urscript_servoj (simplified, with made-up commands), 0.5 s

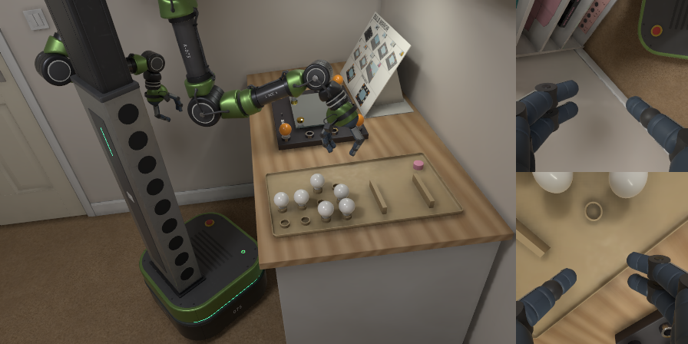R joints 52 -4 115 -15 -74 -157, 314 -555 919, 1 1 -100, -26 97 1, 48, tips 0 -33 145, 12 32 147, -12 32 146. L joints -1 -51 132 0 -97 1, 163 219 842, 39 0 -92, -92 0 -39, 46, tips 0 32 145, 12 -31 147, -12 -30 147. Torso joints 692. Base. Camera -439 -1171 1594, 46 65 -61, 75 -65 -12
right: servoj([0.8997, -0.0784, 2.0106, -0.2569, -1.2877, -2.7362])
right: rq_move(157)
right: set_thumb([0.000, -0.033, 0.145])
right: set_index([0.012, 0.032, 0.147])
right: set_middle([-0.012, 0.032, 0.146])
left: servoj([-0.0149, -0.8964, 2.2960, 0.0044, -1.6969, 0.0129])
left: rq_move(163)
left: set_thumb([0.000, 0.032, 0.145])
left: set_index([0.012, -0.031, 0.147])
left: set_middle([-0.012, -0.030, 0.147])
set_torso([0.692])
set_base([0.000, 0.000, 0.0000])

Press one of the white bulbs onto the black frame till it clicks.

right: servoj([1.1561, -0.0304, 1.8823, -0.2467, -1.1953, -2.7652])
right: rq_move(158)
right: set_thumb([0.000, -0.034, 0.145])
right: set_middle([-0.012, 0.032, 0.147])
left: servoj([-0.0132, -0.8959, 2.2957, 0.0038, -1.6971, 0.0114])
left: set_thumb([0.000, 0.033, 0.146])
left: set_middle([-0.012, -0.031, 0.146])
